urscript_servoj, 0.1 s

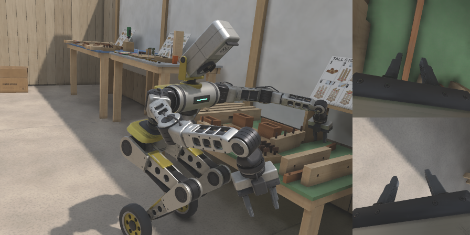R joints 83 36 -55 35 -97 91 -140, 622 -361 163, 21 35 -91, 65 65 40, 59. L joints 82 70 -84 59 -115 81 -105, 460 652 104, 5 40 -91, 99 -12 0, 40. Torso joints 20. Base. Camera 920 -1085 595, -64 73 -26, 73 67 8
servoj([1.4425, 0.6368, -0.9657, 0.6173, -1.6937, 1.5908, -2.4363]) # right
rq_move(118) # right
servoj([1.4363, 1.2170, -1.4734, 1.0319, -2.0003, 1.4053, -1.8323]) # left
rq_move(163) # left
set_torso([0.020])
set_base([0.000, 0.000, 0.0000])

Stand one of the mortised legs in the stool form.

servoj([1.4216, 1.2112, -1.4781, 1.0051, -2.0122, 1.3709, -1.8355]) # left
set_base([0.000, 0.000, -0.0001])
